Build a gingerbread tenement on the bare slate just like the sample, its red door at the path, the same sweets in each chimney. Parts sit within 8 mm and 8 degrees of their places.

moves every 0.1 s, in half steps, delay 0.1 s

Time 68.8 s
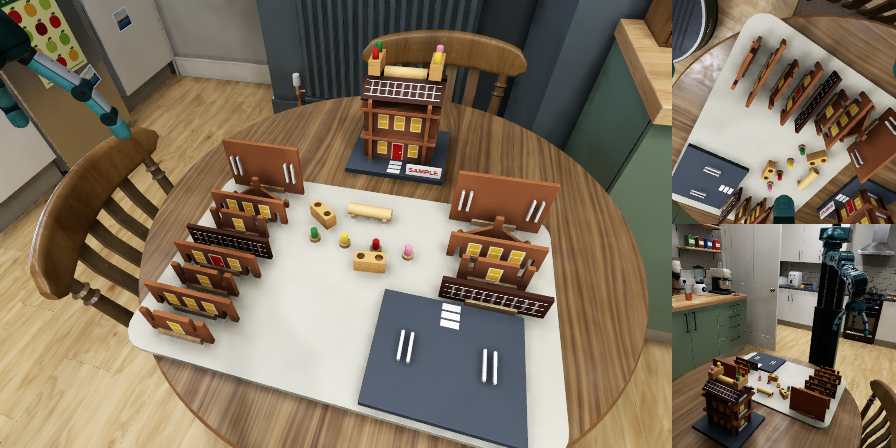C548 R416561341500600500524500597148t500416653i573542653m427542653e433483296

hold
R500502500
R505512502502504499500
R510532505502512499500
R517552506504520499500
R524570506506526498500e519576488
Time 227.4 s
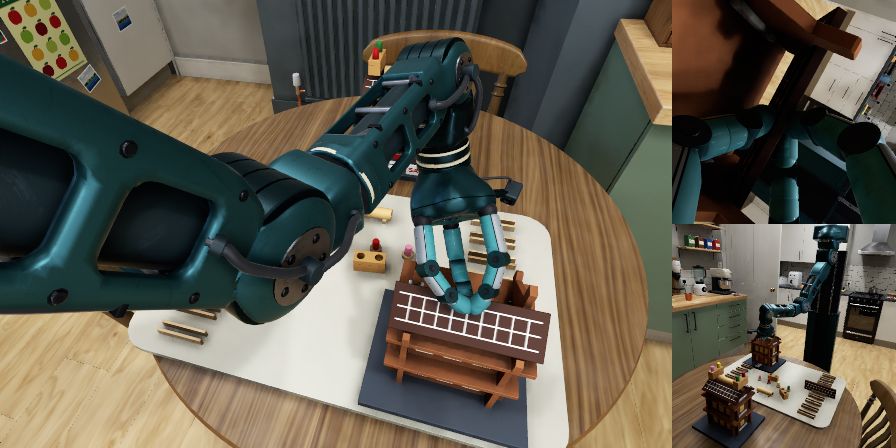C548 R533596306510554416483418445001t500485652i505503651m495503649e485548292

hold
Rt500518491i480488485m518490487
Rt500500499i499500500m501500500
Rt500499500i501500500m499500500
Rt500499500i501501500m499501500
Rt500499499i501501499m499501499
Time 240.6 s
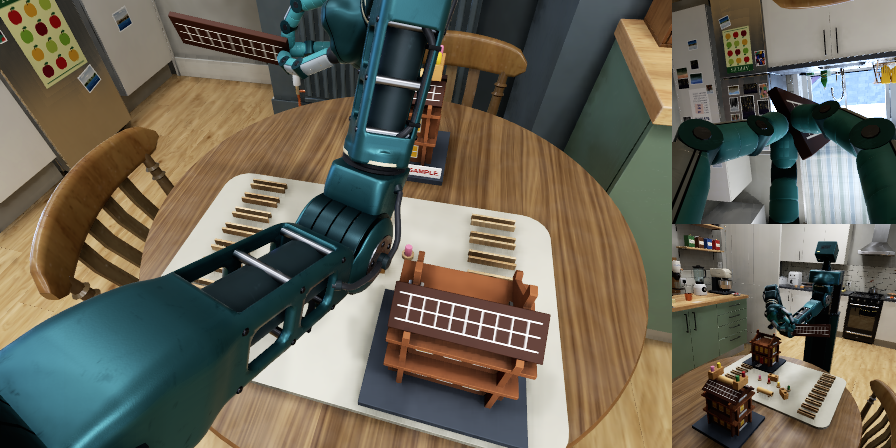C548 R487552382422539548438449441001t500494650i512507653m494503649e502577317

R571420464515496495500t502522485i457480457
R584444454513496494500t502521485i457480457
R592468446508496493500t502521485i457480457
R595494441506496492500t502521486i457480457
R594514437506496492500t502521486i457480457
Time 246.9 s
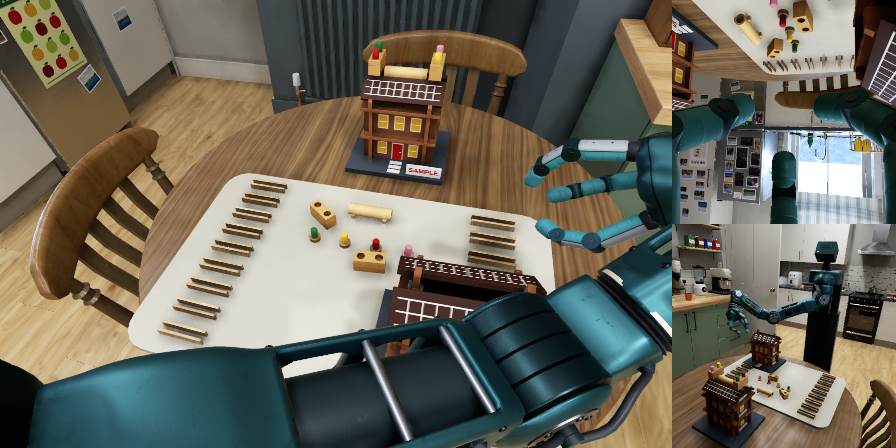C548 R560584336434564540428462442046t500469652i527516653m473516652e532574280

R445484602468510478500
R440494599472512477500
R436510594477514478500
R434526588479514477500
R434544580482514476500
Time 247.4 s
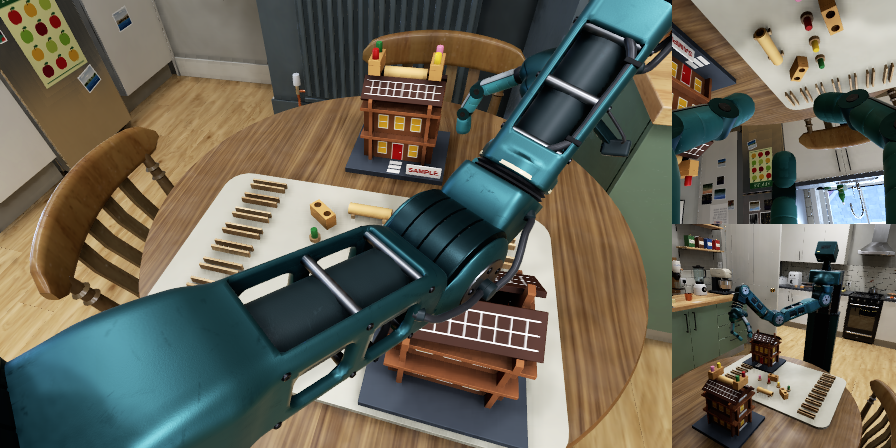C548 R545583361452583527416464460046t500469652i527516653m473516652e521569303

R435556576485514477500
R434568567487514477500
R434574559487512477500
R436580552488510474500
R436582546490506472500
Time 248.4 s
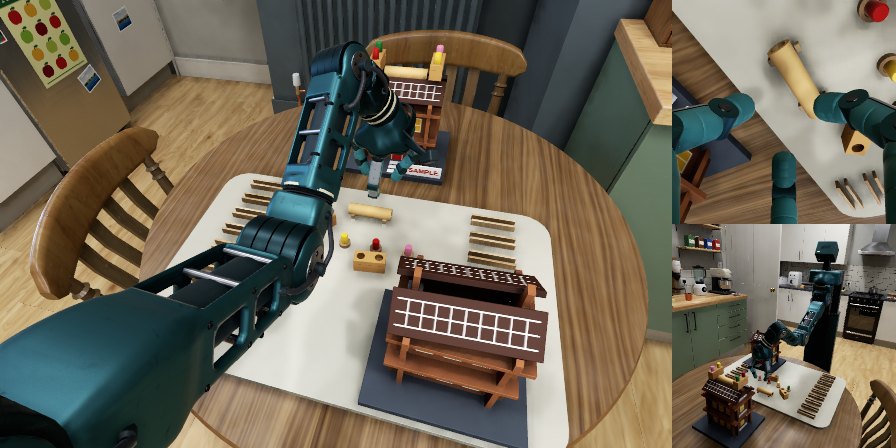C548 R515622388498599513403501478046t500469652i527516653m473516652e481590319

R488546508
R495524504
R499508502499500498500
hold
hold
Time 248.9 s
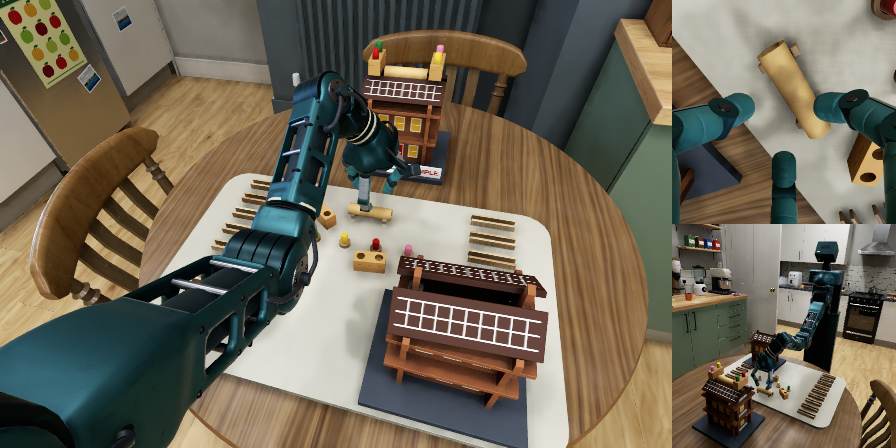C548 R512630389504599511403506477046t500469652i527516653m473516652e476594318

hold
hold
R501514498
R501528498
R499536498501500502500
R500534500t500503500i497498500m502499500
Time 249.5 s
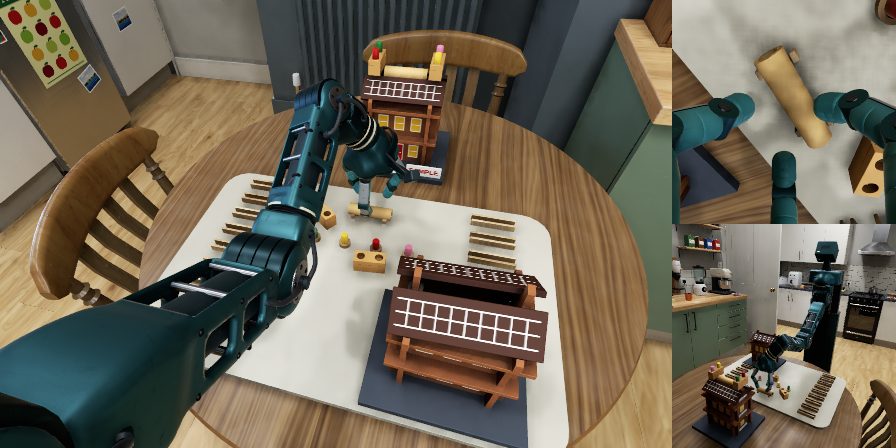C548 R512634389504599511403506477046t500469652i527516653m473516652e476595317

R499532498t500505500i495497500m504498500
R499524498t500505500
R500514500t500505500i495497500m504498500
Rt500504500m504498500
Rt500502499i497498499m503498499
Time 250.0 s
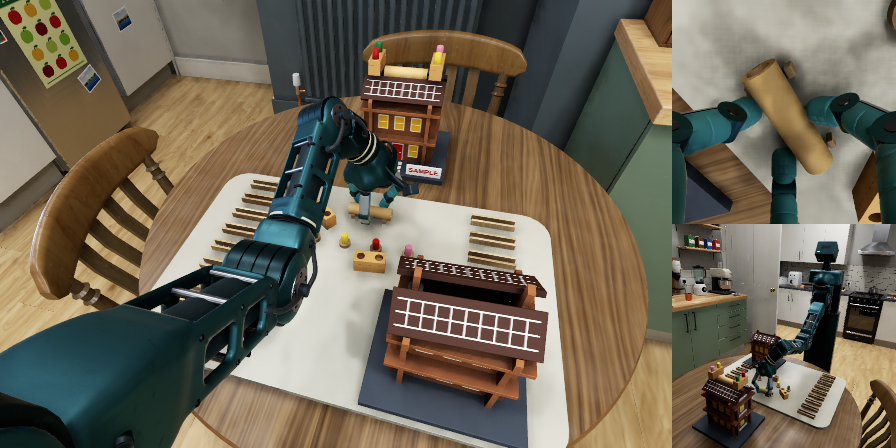C548 R512640389503599512403506477034t500475653i522513653m477513653e475597316

Rt500503498i495497497m504498498
Rt500504498i493496497m505497498
Rt500503499i494497498m504498499
Rt500503500
hold
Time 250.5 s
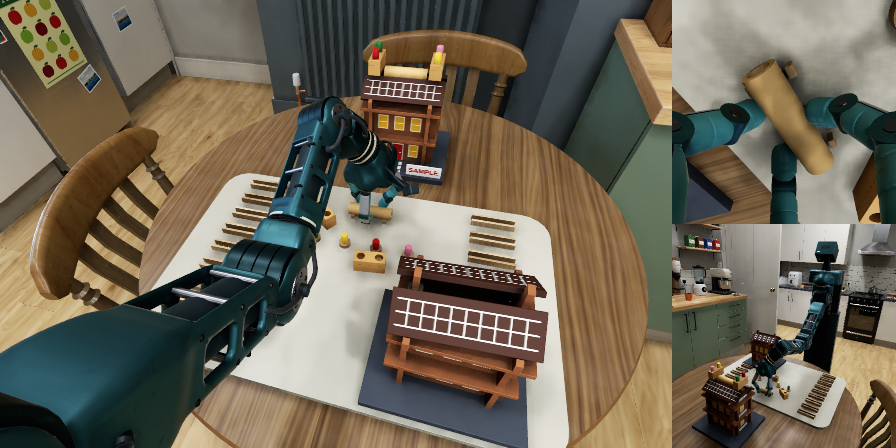C548 R512640389503599512403506477031t500477651i522512652m480511652e475597316

hold
hold
hold
R500488500
R499476498
R501464496
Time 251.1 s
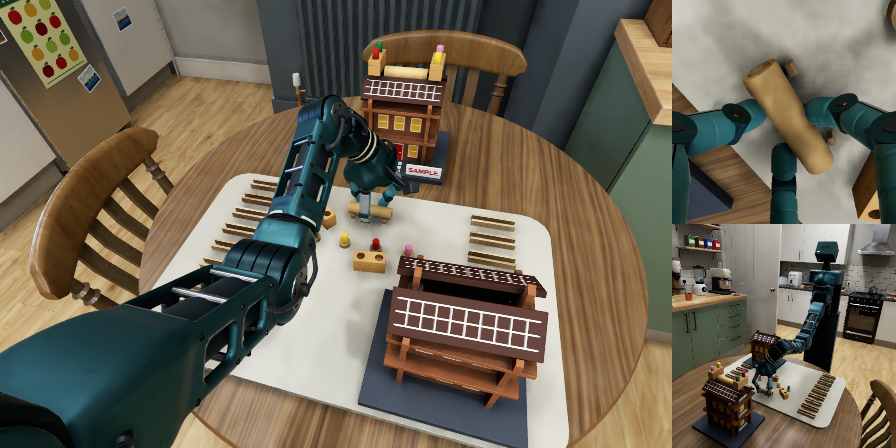C548 R512638389503599512403506477030t500477652i522513652m480511652e475596316

R503458489499500502500
R509456472496498507500
R514462454494496514500
R516476435493492519500
R517484424492488521500
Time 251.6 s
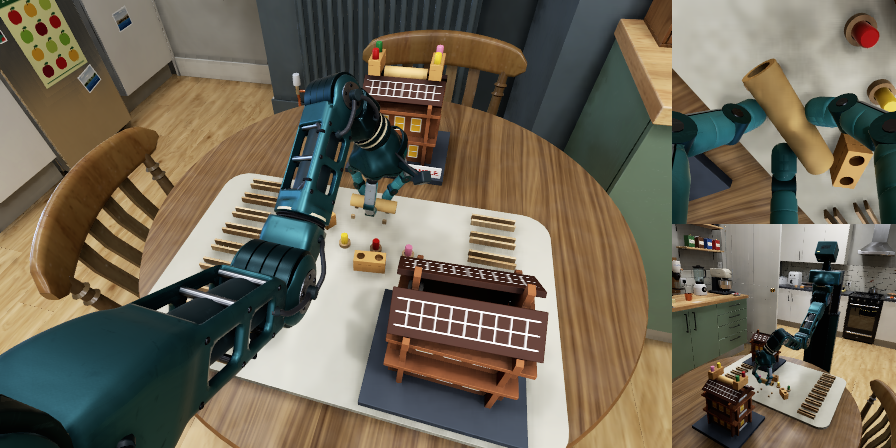C548 R514628382496599509403499475030t500477652i522512652m480511652e478596315

R515494423494486521500t500503499i493496498m503498499
R511502432494486516500
R506510450495490512500
R503510468497492509500t500502499i495497498m502499499
R499506484
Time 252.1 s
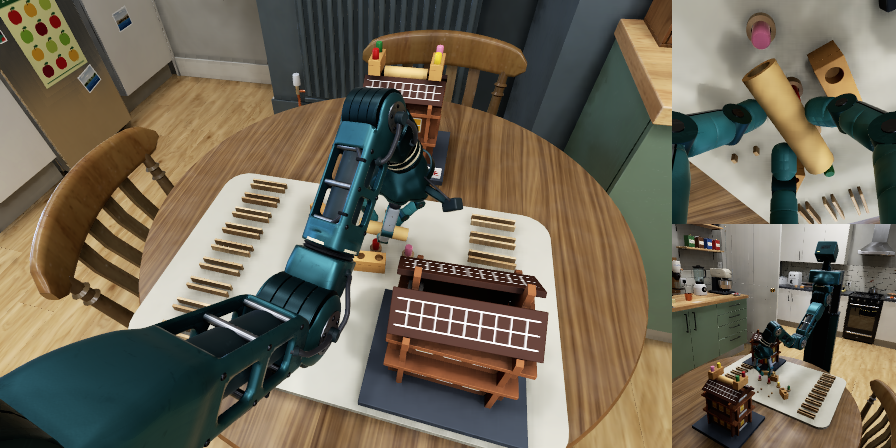C548 R516628365481598504408484465030t500478652i522512653m481511652e484602307

R500502494
hold
hold
R500498500
R500490500e500488500
R500476500e500476500
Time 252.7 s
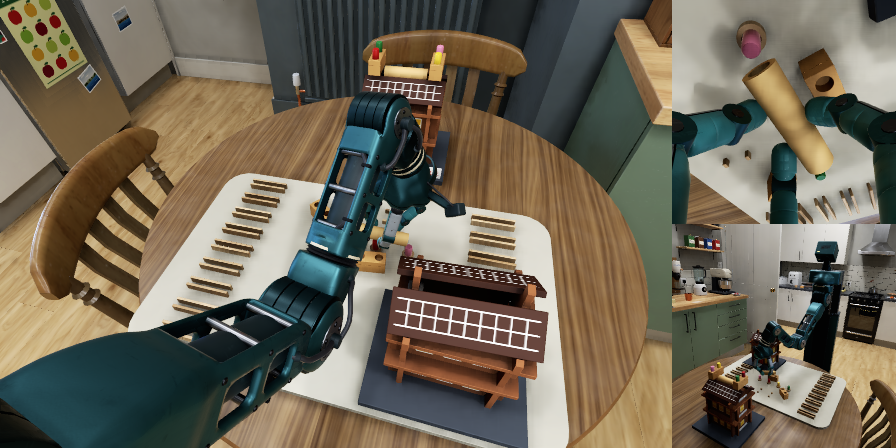C548 R516629364480598503408482464030t500478652i522513653m480511652e485603306

R500464500e500464500
R500454500e501458502
R500444500e501452504
R500450500e501454502
R500456500e500456500
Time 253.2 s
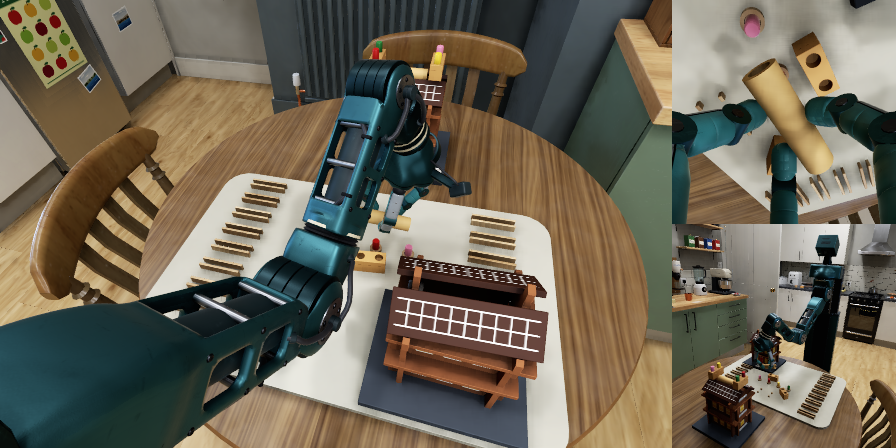C548 R516617364480598503408482464030t500478652i522513653m480511652e485594306

R500460500e500458500
R500458500e500458500
R500456500e500456500
R500454500e500456500
R500458500e500458500
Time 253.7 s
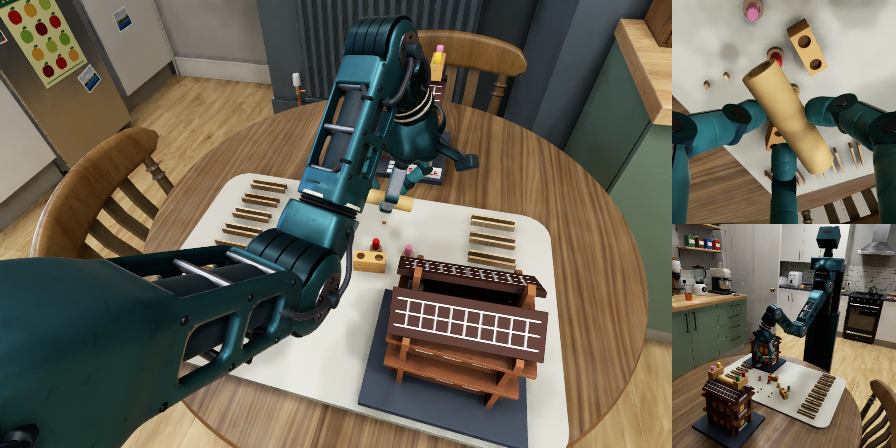C548 R516605364480598503408482464030t500478652i522513653m480511652e485580306

R500460500e500460500
R500460500e500458500
R500458500e500458500
R500458500e500458500
R500458500e500458500
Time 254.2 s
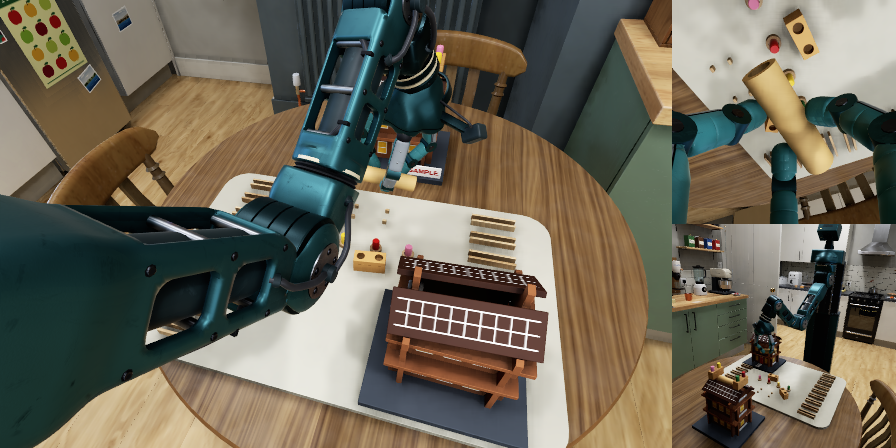C548 R516595364480598503408482464030t500478652i522513653m480511652e485571306

R500458500e500458500
R500460500e500458500
R500466500e497460497
R500476500e496468495
hold
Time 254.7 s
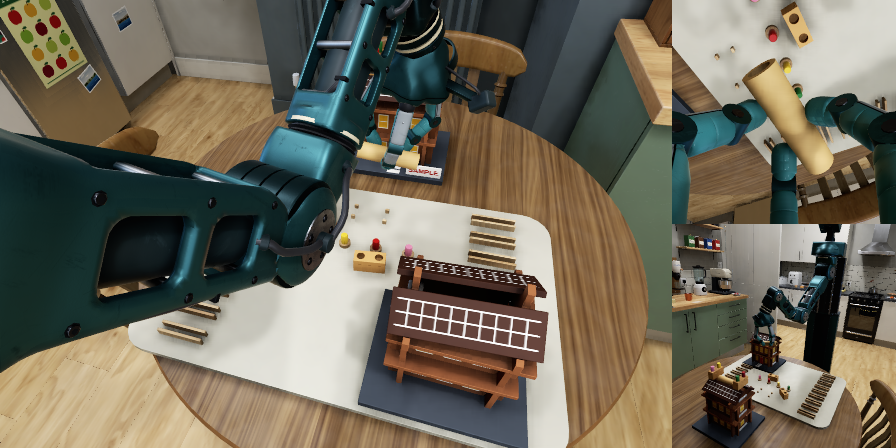C548 R516585364480598503408482464030t500478652i522513653m480511652e485560306

hold
hold
hold
hold
R507492489499500498500
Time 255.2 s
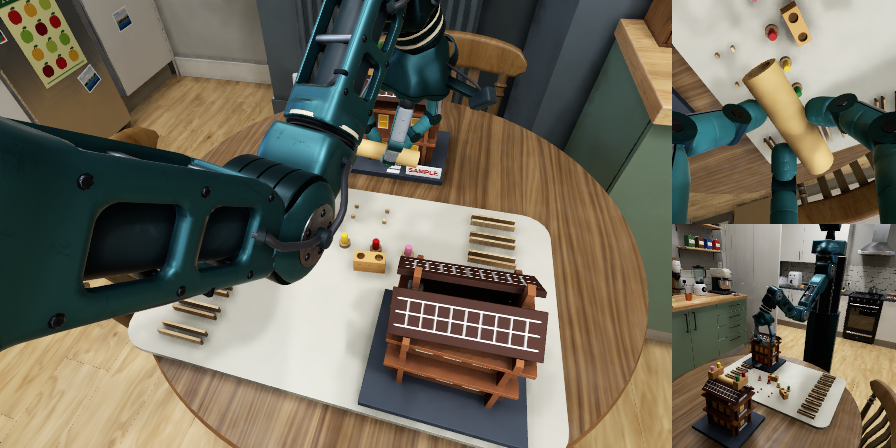C548 R516585364480598503408482464030t500478652i522513653m480511652e485559305

R516488476499502496500
R527490457501504496500
R535494442500504494500
R542496425500504492500
R545498412497506490500
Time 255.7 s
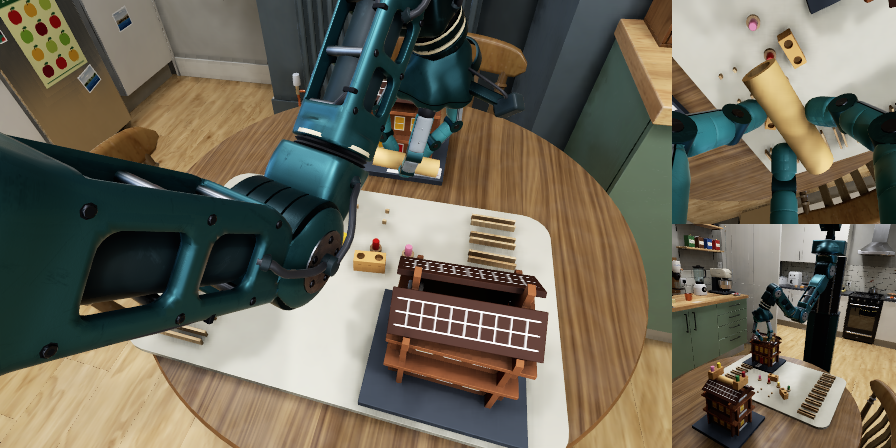C548 R524583352485599504407487467030t500478652i522513653m480511652e487563299

R542500402497508488500
R537500399497508488500
R529504400497506490500
R525506401497506490500i494497497
R517508409495506491500i493496497m503498499
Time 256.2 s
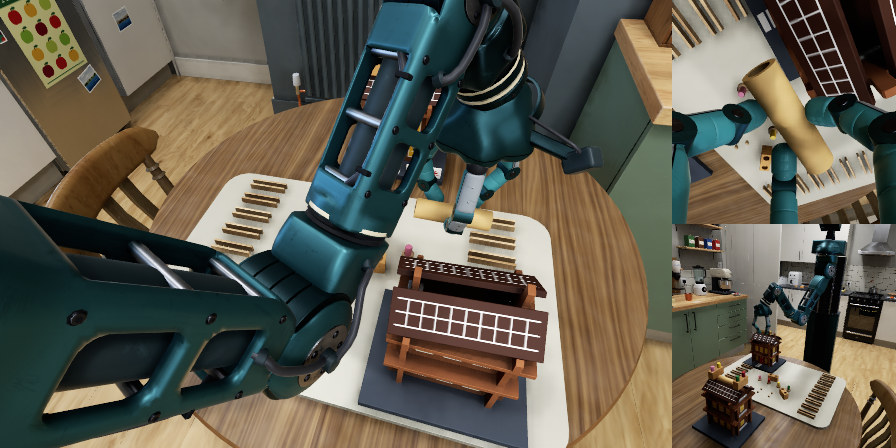C548 R533583328494600503404495472030t500478652i522512653m480511652e487569288

R511510424495506491500t500503499
R505514446496504493500
R504516463497504497500t500502499i495497498m502499499
R501510483498502499500
R501504496
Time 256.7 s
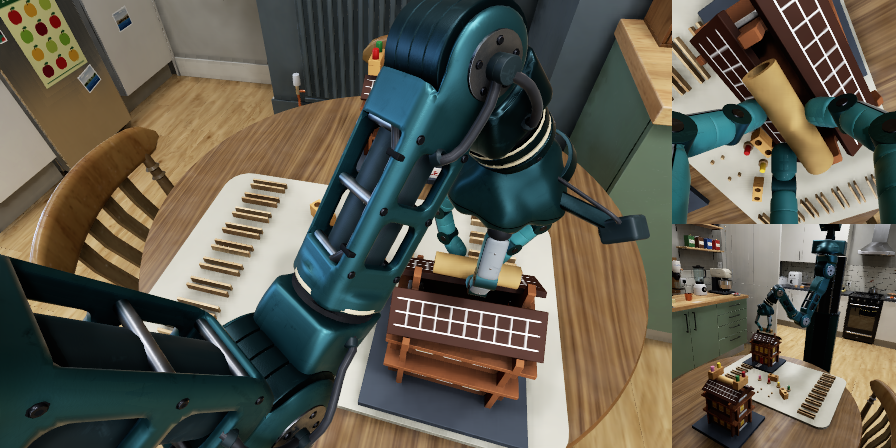C548 R535586313500600501403500477030t500478652i522512653m481511652e483575277

hold
R500500500
R500502500
R500512500
R500522500
R499524498
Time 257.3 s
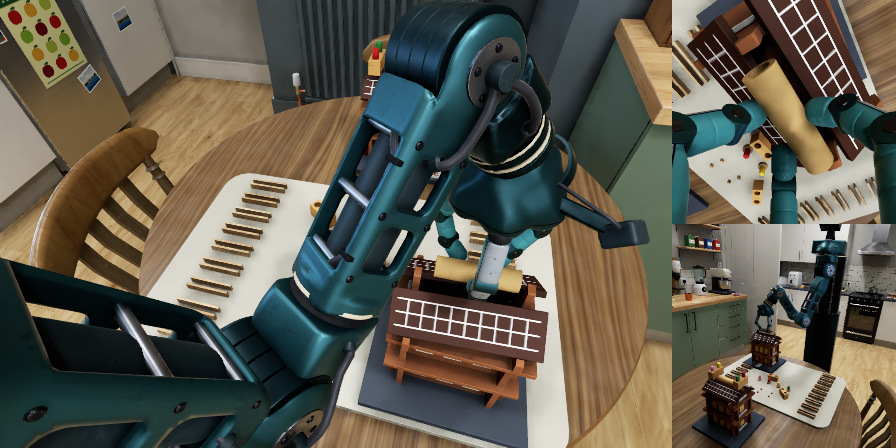C548 R535588313500600500403500477030t500478652i522512653m480511652e482576276

R500520500500502500500
R500512500
hold
R500502500
hold
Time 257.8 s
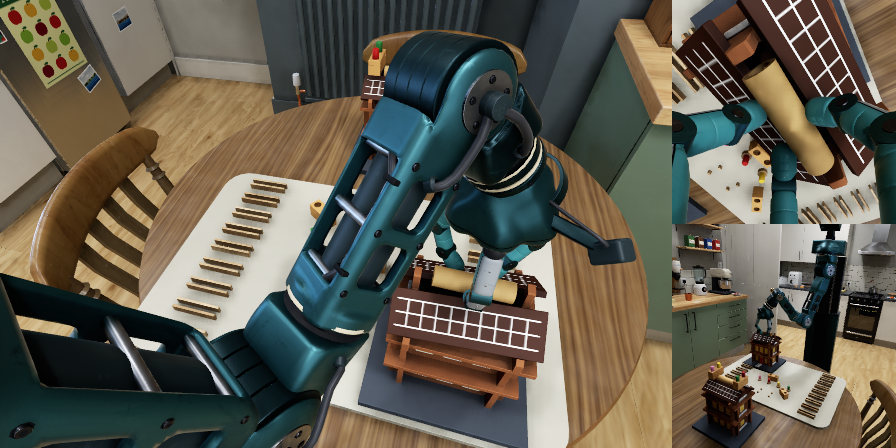C548 R535592312500600500403500477030t500478652i522513652m481511651e481576275

hold
Rt500499500i498499499m499500500
Rt500493501i503502500m495503501
Rt500490501i506503500m492505501
Ri506504500m492505501
hold
Ri502501500m498501500
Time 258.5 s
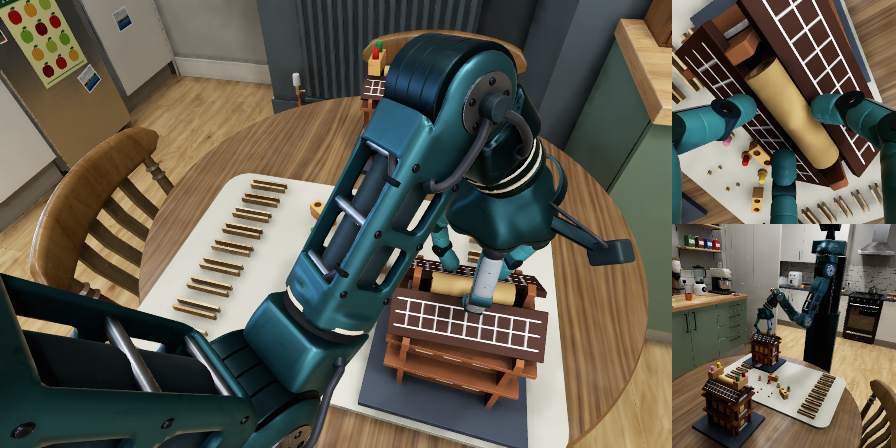C548 R535592313500600500403500477044t500469653i526515653m474515652e481576274

hold
R500498500
R500486500
R500472500t500501500i499499500m501499500
R497464505
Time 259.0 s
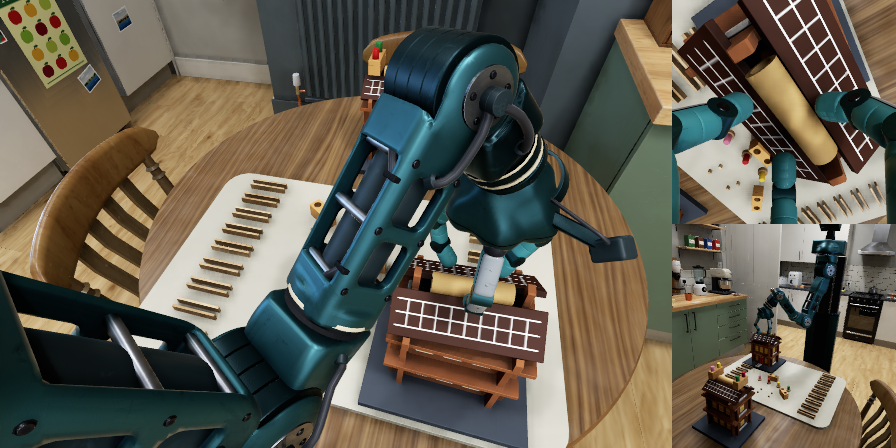C548 R535590313500600500403500477048t500468653i528516653m472516652e481576275

R491462513
R481470528
R470484546
R455502566
R446516579
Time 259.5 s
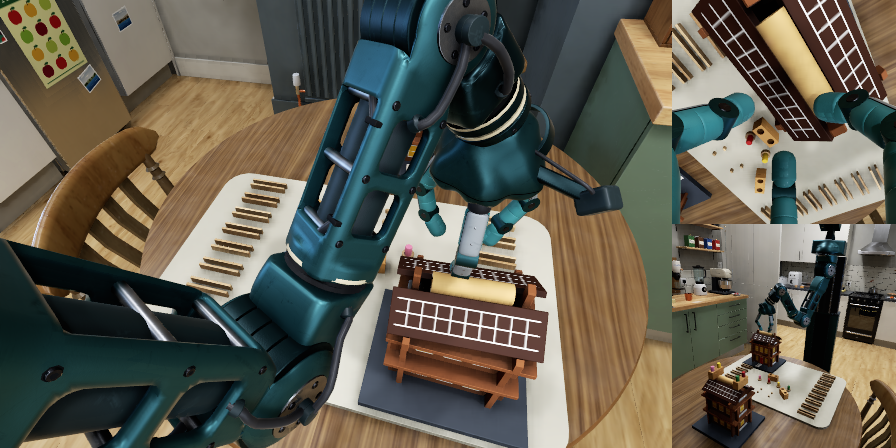C548 R530583320500600500403500478046t500469653i527516652m473516652e483573281

R441530584
R441538584
R443544584501496502500
R445546583502492501500
R445548583502488499500
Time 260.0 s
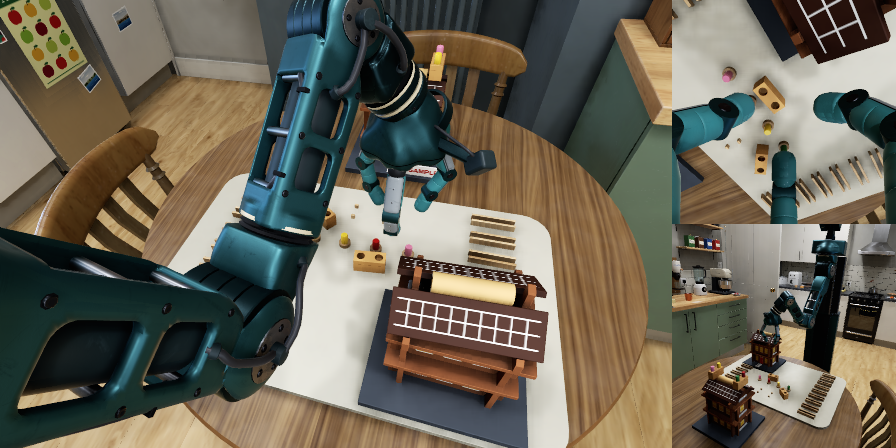C548 R516592341499600499403499476046t500469653i527516652m473516652e476573288

R443550584502486499500
R445552581502484499500
R446554579502484499500
R448556578502482501500
R448558578502480501500
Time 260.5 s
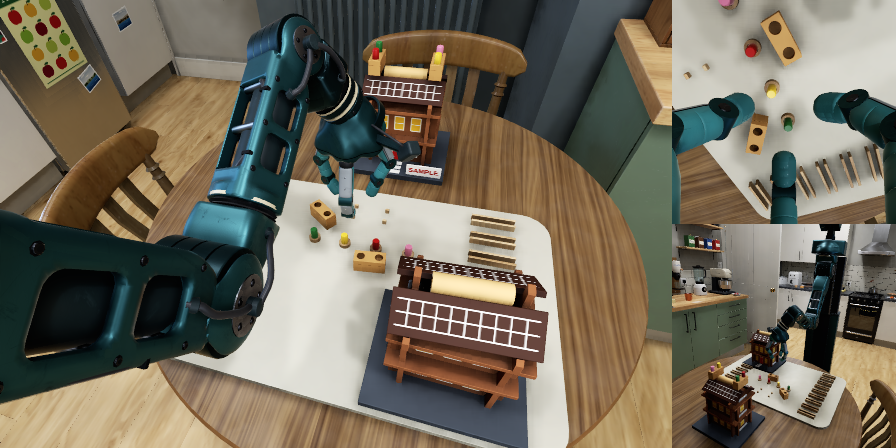C548 R500607365500600499408500461046t500469653i527516652m473516652e468569297

R449560575502478501500
R451562573502478499500
R458558562502480499500
R465552552502480499500
R477542536502484501500
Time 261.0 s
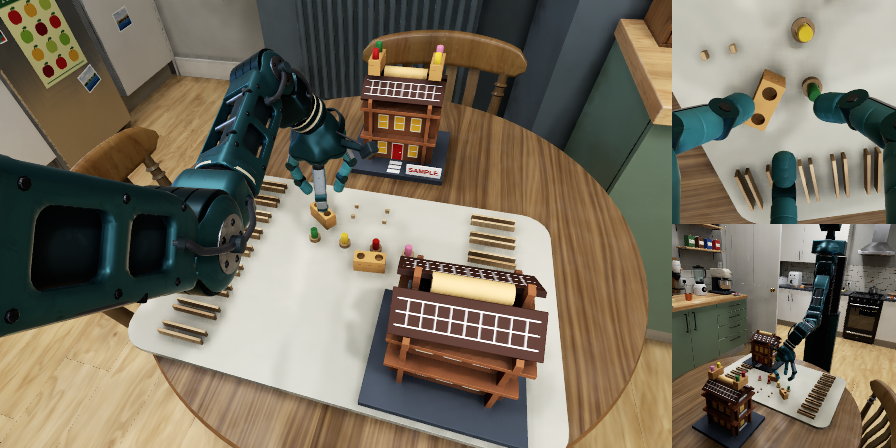C548 R489621381500600499415500447046t500469653i527516652m473516652e465564305

R488532522502488501500
R497518509
R499504502502496499500
hold
R500500500500500500500
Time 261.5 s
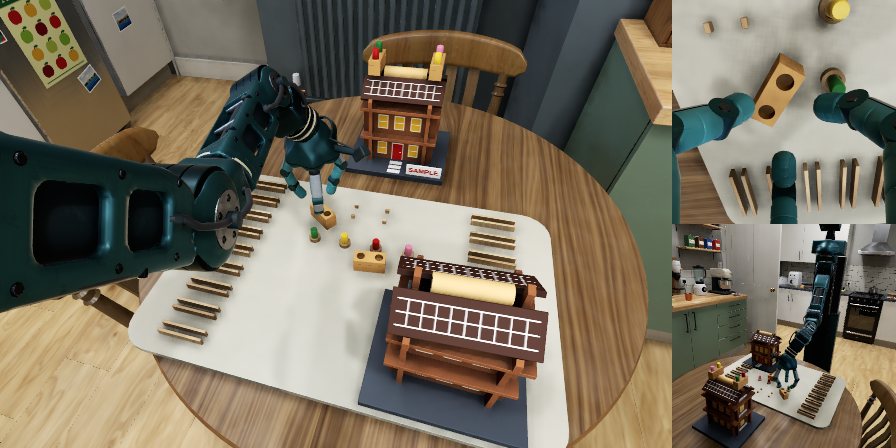C548 R486627385500600500420500440046t500469653i527516652m473516652e464561309

hold
hold
R502514499
R501530498
R501538498
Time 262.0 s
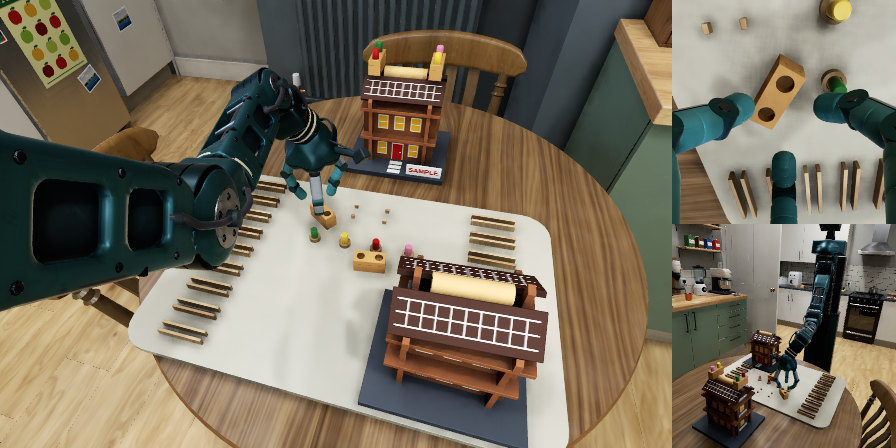C548 R486629385500600500420500440046t500469653i527516652m473516652e464561309

R500536500t500503500i498499500m502499500
R501532502t500505500i496497500m504498500
R501526502t500505500m504498500
R500514500t500505500i496497500m504498500
Rt500505500i496497500m504498500
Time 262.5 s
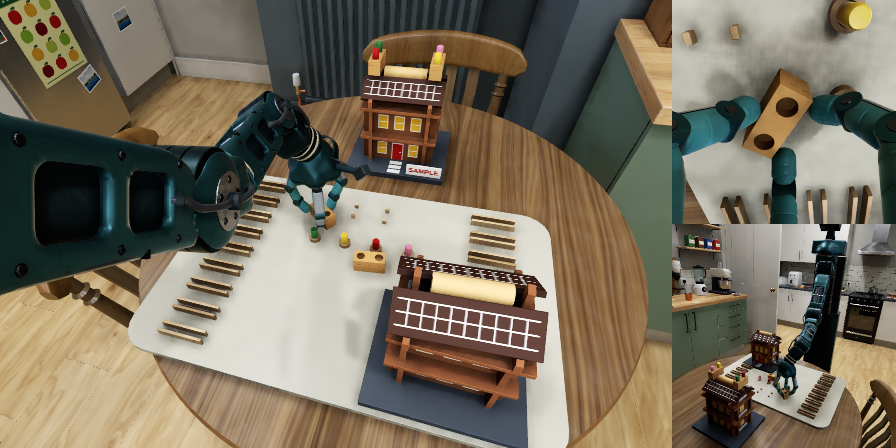C548 R486637385500600500420499440037t500473653i524514653m476514652e465558312

R500500500t500501500i496497500m504498500
Ri500500499m505497500
Rt500500499i501500499
Rm503498499
Rt500508497i492495497m507496496
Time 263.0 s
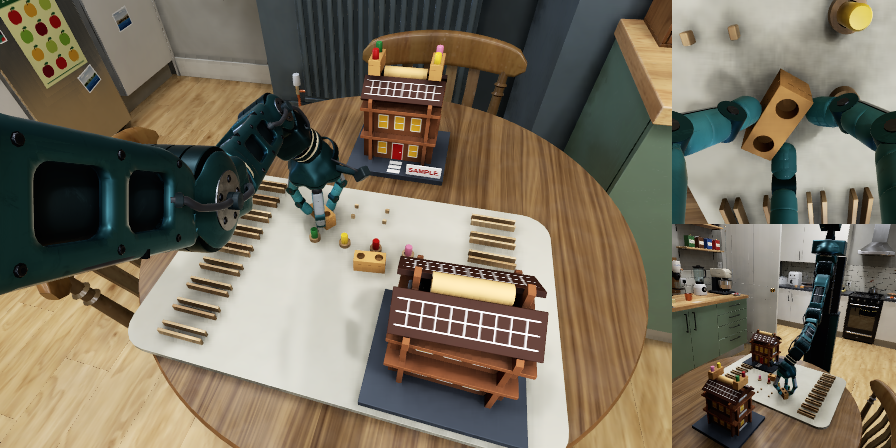C548 R486637385500600500420500440033t500474653i522513652m480512653e465558312

Rt500514495i484491494m514492493
Rt500518493i480488491m518489490
Ri484491492m516490491
Ri486492492
Rm514492492
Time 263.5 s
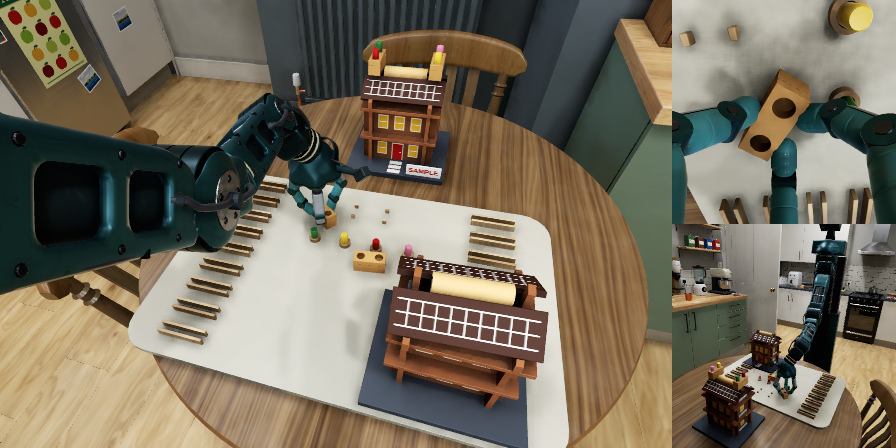C548 R486637385500600500420500440024t500474653i515509650m485509650e465558312

R500498500
R500490500500502500500
R501480498501506498500
R506472492500514494500
R512466484502522491500
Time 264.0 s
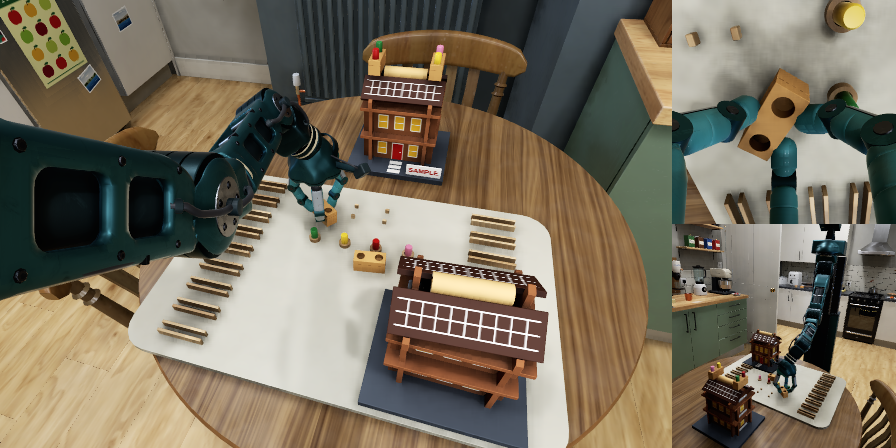C548 R487634384502600500417501444023t500473653i514508650m486508650e464560310

R522456475501530489500
R528452462502534487500
R536446454502536487500
R540446444502538485500
R543442441500538485500
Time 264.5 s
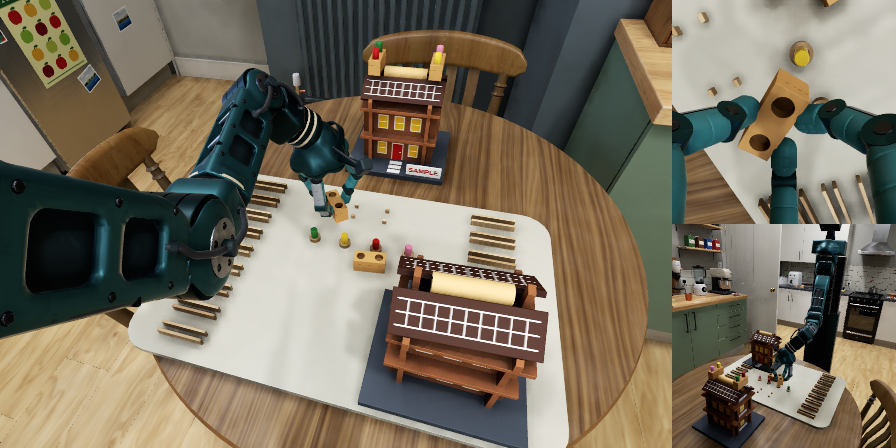C548 R494623376511599501406511468023t500473653i514508650m486508650e463565305

R546442436500538485500
R551438433500538485500
R554436428500538485500
R555436425500536487500
R556436423500534487500
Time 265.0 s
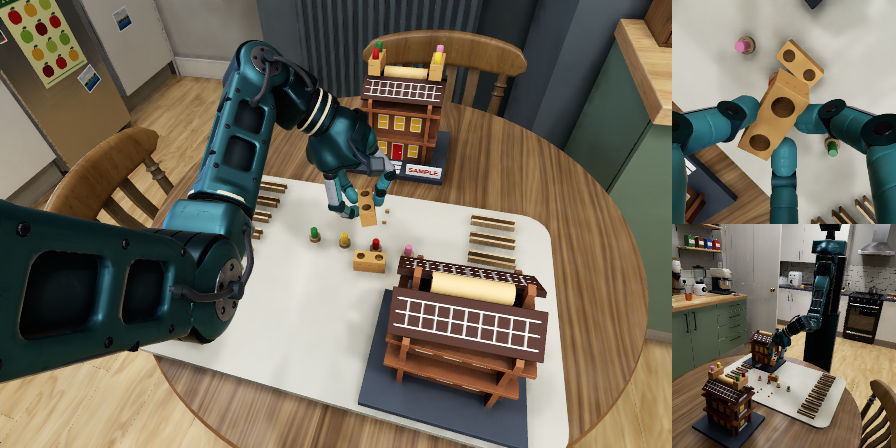C548 R507607358524597497403524501023t500473653i514508650m486508650e465570298

R558438420500530487500
R560438420499528490500
R561440417500524492500
R561442417500518492500
R561444417
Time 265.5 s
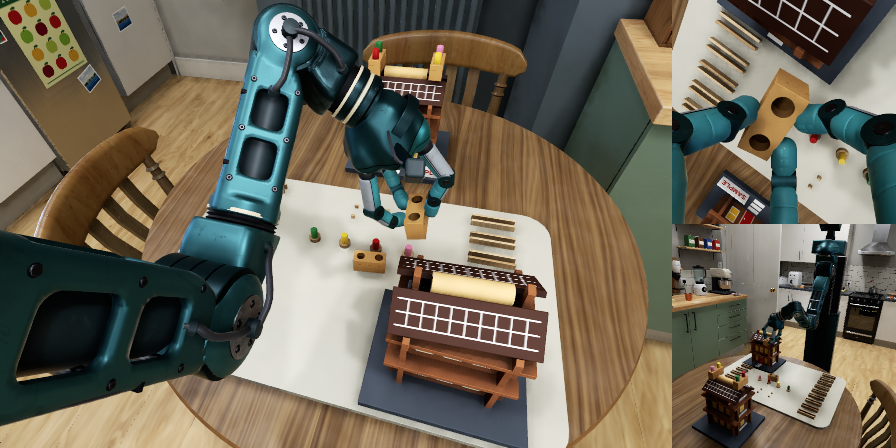C548 R524589335531595492409532526023t500473653i514508650m486508650e470573290

R560446415
R562452415
R561462417
R554476428
R543492441
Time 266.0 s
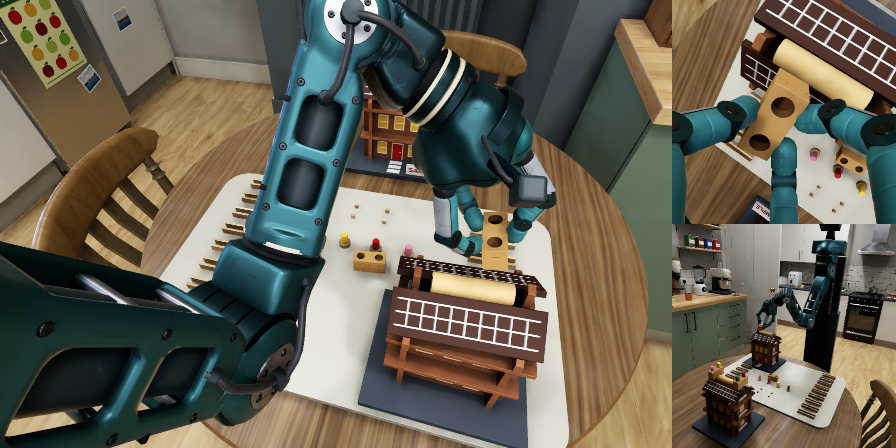C548 R538579316532594491410533527023t500473653i514508650m486508650e476574285

R530510460
R517522478
R506518492
hold
hold
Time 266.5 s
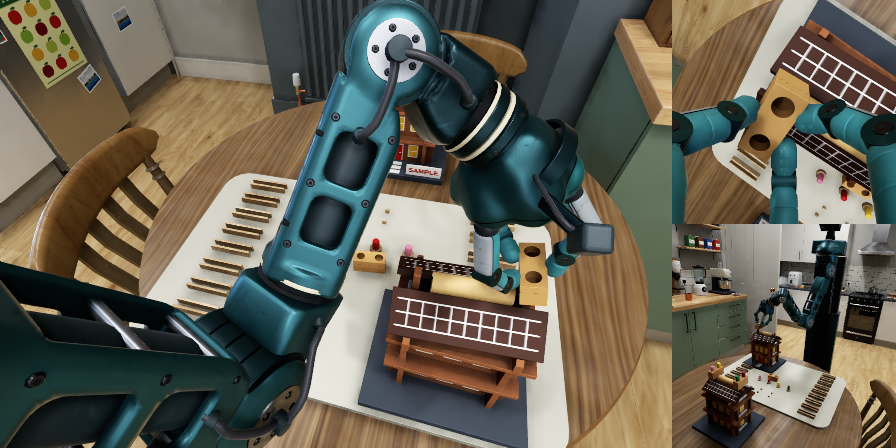C548 R543581308532594491410533527023t500473653i514508650m486508650e478576279

hold
R502508501499502498500
R506518500499502496500
R508518498
R508512498501500502500
R510508497504500513500
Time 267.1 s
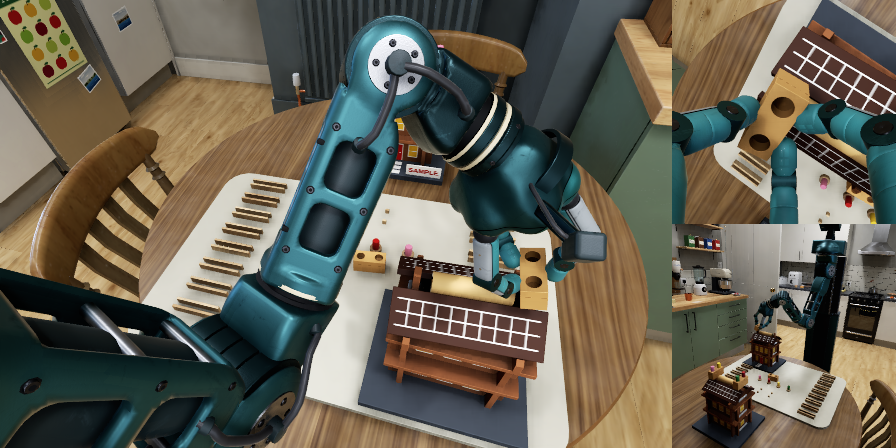C548 R544584308533594490410535528023t500473653i514508650m486508650e477576278

R512506497509500529500
R513506496513500536500
R512506497512500534500
R506504498506500521500
hold
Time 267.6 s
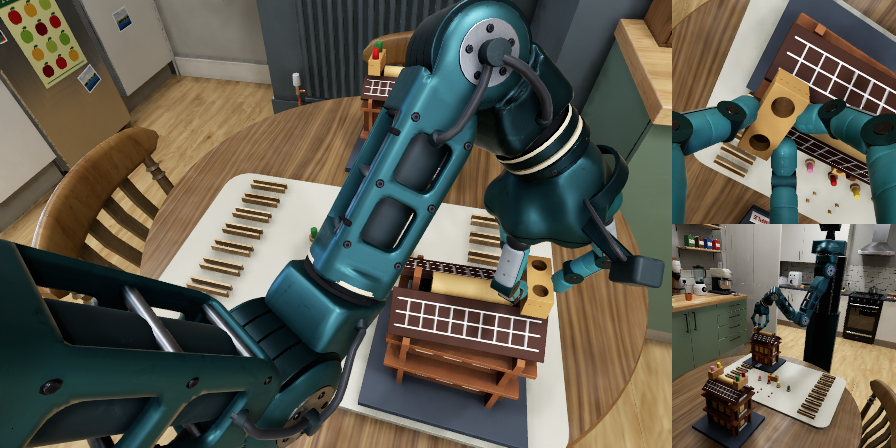C548 R547586308511599497405512529023t500473653i514508650m486508650e486573280

hold
hold
R500500500500500500500
Rt500513495i494497497m506496496
Rt500501498i506504501m494504500
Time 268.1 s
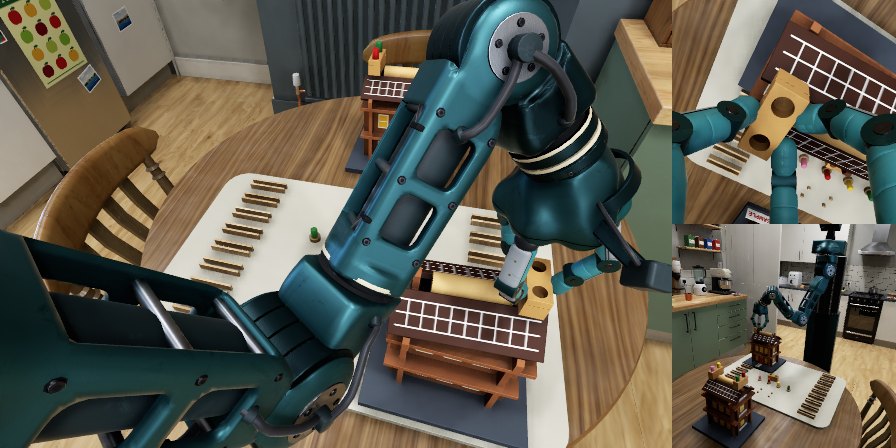C548 R546586308508600498405508529023t500473653i514508649m486508650e487572280

Rt500493499i515509503m485509502
Rt500492499i516509503m484509503
Rt500493500i514508502m486508502
Rt500497500i505503501m494503501
Rm499501500
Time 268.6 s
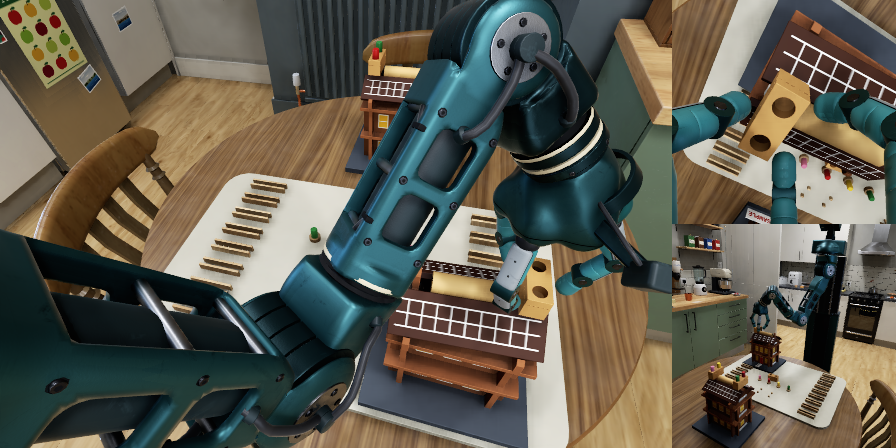C548 R547586308508600498405508529053t500465652i530518652m470518652e487572280

R500498500t500501500
R500488500
R500476500t500502500i498499500m502499500
R499466502t500503500i494497499m505497499
R498466507500498500500t500501500i499499500m501499500
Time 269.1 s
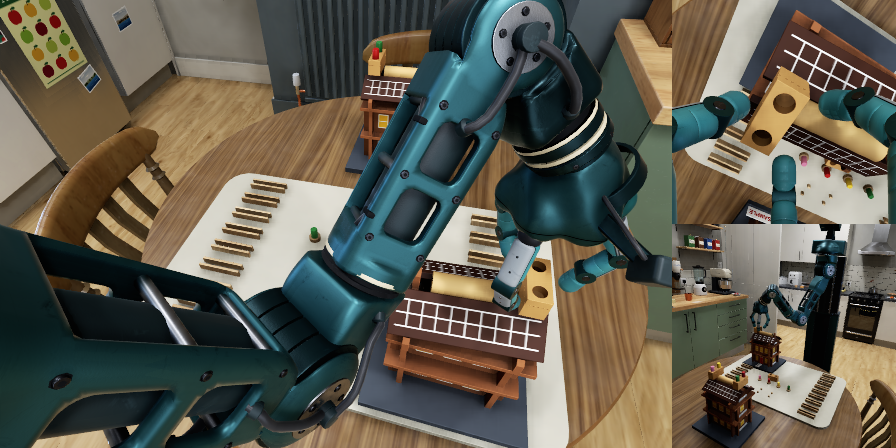C548 R547584308508600498405508529053t500466652i530517653m470517652e488572281

R494478523500492500500
R487496541499484502500
R478514561499478502500
R472528575498474501500
R464540584498472501500
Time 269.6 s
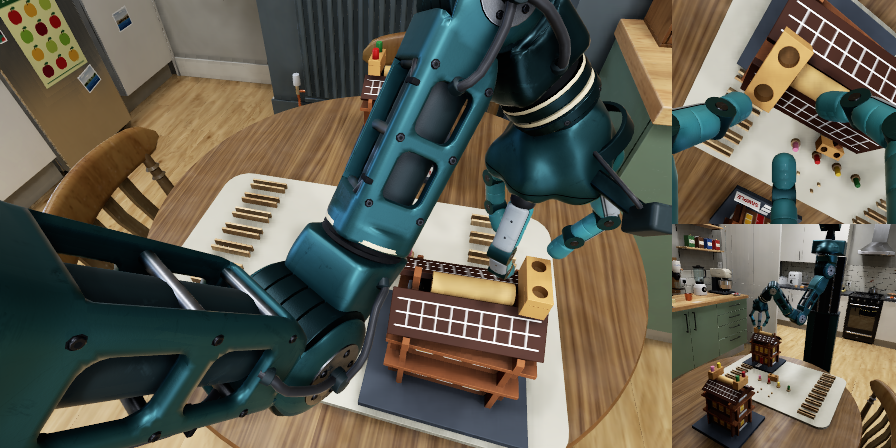C548 R544580316507600498402507520049t500467652i529517653m471517652e489569286

R458548585499470502500
R455554582499472502500
R452558577501472502500
R446562572501474504500
R445564566501474504500
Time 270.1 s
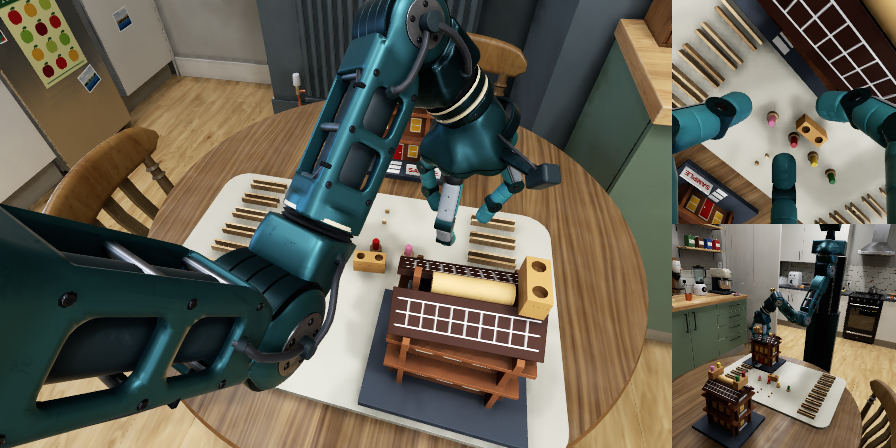C548 R532595339506600498401506492050t500467652i529517653m471517652e480571290

R443568561503476503500
R441572555503478503500
R441576549502480506500
R444576542502482506500
R453574533503486503500
